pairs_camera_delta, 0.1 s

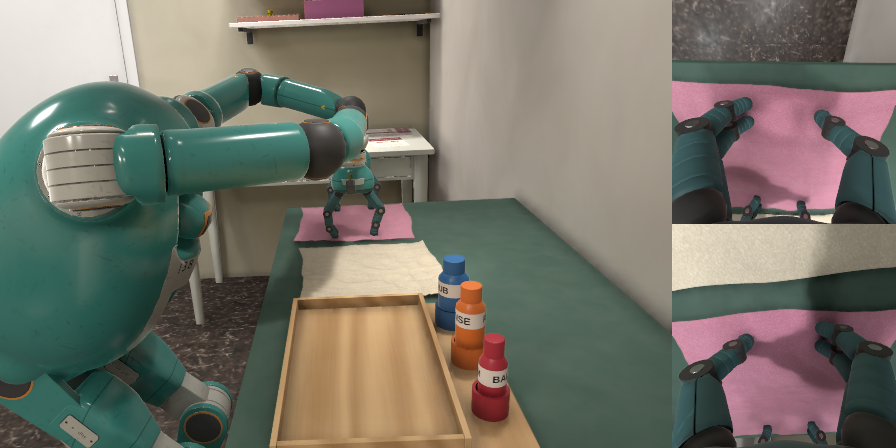R 40 14 1216, 4 95 31, -100 3 4, 68, tips 0 -43 146, 12 42 147, -12 43 147. L 46 -49 1406, 4 95 31, 100 -3 -4, 68, tips 0 43 146, 12 -42 146, -12 -42 147. Base. Camera 1196, -4 -95 -32

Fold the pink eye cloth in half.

R: position x=+0 y=+2 z=+2 rotation rx=+0.0 ry=+0.2 rz=-0.3 grip=-23 thumb thumb_x=+0 thumb_y=+12 thumb_z=+0 index index_x=+0 index_y=-12 index_z=+0 middle middle_x=+0 middle_y=-12 middle_z=+0 | L: position x=+1 y=+3 z=+0 rotation rx=-0.1 ry=+0.1 rz=-0.3 grip=-23 thumb thumb_x=+0 thumb_y=-12 thumb_z=+0 index index_x=+0 index_y=+12 index_z=+0 middle middle_x=+0 middle_y=+12 middle_z=+0 | base forward=+0 left=+0 turn_left=+0.0
